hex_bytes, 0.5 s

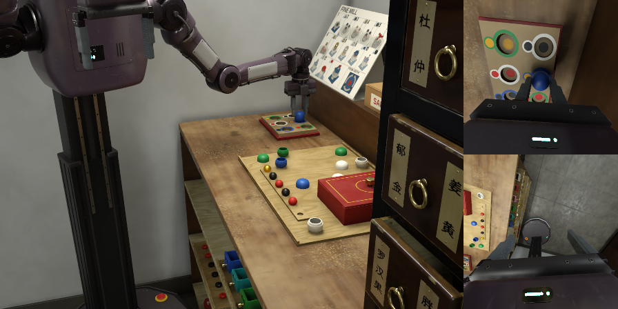R -210 180 895, 0 100 0, -80 0 -60, 110. L 239 598 1811, 0 100 0, 97 0 24, 37. Base. Camera 1521, -1 39 92, 100 4 0

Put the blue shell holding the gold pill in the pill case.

8008008008008008000007FF8018587F97FC7FD86A800800800
